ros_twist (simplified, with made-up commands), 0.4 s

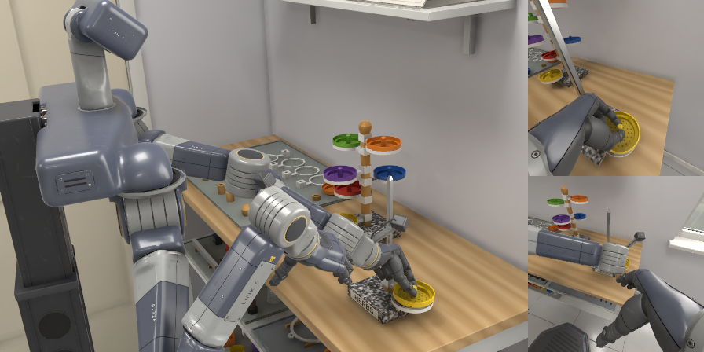R 322 -292 1072, -13 48 -87, 99 12 -8, 96, tips 15 -12 123, 21 106 124, 4 106 125, -13 107 122, -28 104 102. L 577 -223 935, 45 -31 -84, -57 -82 0, 1, tips 16 -35 124, 16 -57 125, 7 -45 63, -10 -43 56, -22 -41 51. Base. Camera -9 -1158 1631, 27 89 -37, 94 -32 -7

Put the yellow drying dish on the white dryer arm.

right_twist: {linear: {x: 0.000, y: 0.000, z: 0.000}, angular: {x: 0.00, y: 0.00, z: 0.00}}
right_gripper: {position: 0.096}
right_thumb: {thumb_x: 0.000, thumb_y: 0.000, thumb_z: 0.000}
right_index: {index_x: 0.000, index_y: 0.000, index_z: 0.000}
right_middle: {middle_x: 0.000, middle_y: 0.000, middle_z: 0.000}
right_ring: {ring_x: 0.000, ring_y: 0.000, ring_z: 0.000}
right_little: {little_x: 0.000, little_y: 0.000, little_z: 0.000}
left_twist: {linear: {x: -0.001, y: 0.001, z: -0.009}, angular: {x: 0.01, y: 0.01, z: 0.00}}
left_gripper: {position: 0.000}
left_thumb: {thumb_x: 0.000, thumb_y: 0.000, thumb_z: 0.000}
left_index: {index_x: 0.000, index_y: 0.000, index_z: 0.000}
left_middle: {middle_x: 0.000, middle_y: 0.000, middle_z: 0.000}
left_ring: {ring_x: 0.000, ring_y: 0.000, ring_z: 0.000}
left_little: {little_x: 0.000, little_y: 0.000, little_z: 0.000}
cmd_vel: {linear: {x: 0.000, y: 0.000}, angular: {z: 0.000}}
